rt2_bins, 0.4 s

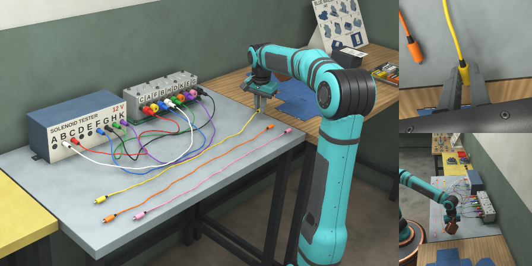R 467 -457 48, -2 -17 -98, 99 -11 0, 12. Camera -126 1131 865, 41 -77 -49, -86 -50 6

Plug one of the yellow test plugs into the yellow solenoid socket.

0 181 154 151 129 129 189 254
